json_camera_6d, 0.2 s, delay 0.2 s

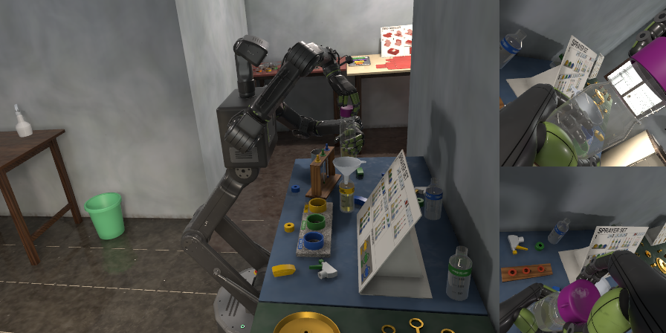R 378 -216 1597, 11 90 41, 48 32 -82, 53, tips 15 12 124, 24 79 125, 6 80 125, -10 43 56, -22 42 51. L 366 -94 1622, -78 36 -51, -61 -29 74, 25, tips 13 -13 123, 22 -60 127, 5 -47 124, -13 -55 121, -28 -72 109. Base. Camera 1642, -11 -90 -41
{"right": {"position": [0.378, -0.216, 1.597], "rotation": [0.870, -0.291, 0.398, 0.481, 0.316, -0.818], "gripper": 0.053, "thumb": [0.015, 0.012, 0.124], "index": [0.024, 0.079, 0.125], "middle": [0.006, 0.080, 0.125], "ring": [-0.010, 0.043, 0.056], "little": [-0.022, 0.042, 0.051]}, "left": {"position": [0.366, -0.094, 1.622], "rotation": [-0.120, -0.887, -0.446, -0.612, -0.288, 0.737], "gripper": 0.025, "thumb": [0.013, -0.013, 0.123], "index": [0.022, -0.060, 0.127], "middle": [0.005, -0.047, 0.124], "ring": [-0.013, -0.055, 0.121], "little": [-0.028, -0.072, 0.109]}, "base": [0.000, 0.000, 0.000]}

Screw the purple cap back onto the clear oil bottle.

{"right": {"position": [0.378, -0.215, 1.597], "rotation": [0.869, -0.291, 0.399, 0.481, 0.316, -0.817], "gripper": 0.082, "thumb": [0.015, -0.002, 0.124], "index": [0.024, 0.094, 0.125], "middle": [0.007, 0.095, 0.125], "ring": [-0.010, 0.040, 0.062], "little": [-0.021, 0.038, 0.056]}, "left": {"position": [0.366, -0.094, 1.622], "rotation": [-0.123, -0.884, -0.451, -0.612, -0.290, 0.736], "gripper": 0.013, "thumb": [0.018, -0.049, 0.116], "index": [0.019, -0.031, 0.116], "middle": [0.005, -0.043, 0.122], "ring": [-0.012, -0.053, 0.120], "little": [-0.028, -0.071, 0.109]}, "base": [0.000, 0.000, 0.000]}
